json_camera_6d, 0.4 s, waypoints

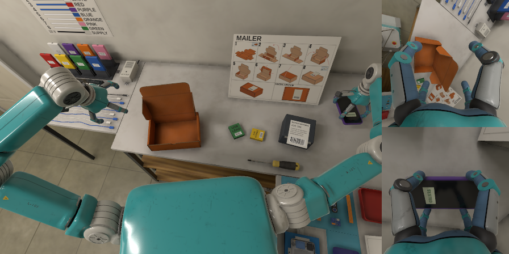R 679 -80 900, 13 48 87, 72 -65 25, 98, tips 0 -56 124, 56 0 123, 0 55 124, -56 0 124. L -272 -77 692, 9 7 99, -91 -40 11, 110, tips 0 62 123, 61 0 123, 0 -62 123, -62 0 123. Base. Camera 1653, -13 -47 -87
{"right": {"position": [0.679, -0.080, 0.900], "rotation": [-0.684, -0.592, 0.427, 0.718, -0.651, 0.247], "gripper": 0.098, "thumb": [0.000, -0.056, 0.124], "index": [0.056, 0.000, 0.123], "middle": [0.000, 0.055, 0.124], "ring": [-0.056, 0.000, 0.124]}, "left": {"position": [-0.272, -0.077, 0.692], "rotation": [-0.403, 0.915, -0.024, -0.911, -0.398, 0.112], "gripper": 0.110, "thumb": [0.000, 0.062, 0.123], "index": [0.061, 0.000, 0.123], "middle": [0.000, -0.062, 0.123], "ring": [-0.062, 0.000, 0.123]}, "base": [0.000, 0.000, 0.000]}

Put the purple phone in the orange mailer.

{"right": {"position": [0.676, -0.083, 0.890], "rotation": [-0.677, -0.598, 0.429, 0.724, -0.646, 0.242], "gripper": 0.083, "thumb": [0.000, -0.029, 0.122], "index": [0.016, 0.000, 0.116], "middle": [0.000, 0.014, 0.116], "ring": [-0.017, 0.000, 0.118]}, "left": {"position": [-0.280, -0.076, 0.698], "rotation": [-0.402, 0.915, -0.024, -0.910, -0.397, 0.119], "gripper": 0.119, "thumb": [0.000, 0.070, 0.123], "index": [0.070, 0.000, 0.123], "middle": [0.000, -0.070, 0.123], "ring": [-0.070, 0.000, 0.123]}, "base": [0.000, 0.000, 0.000]}
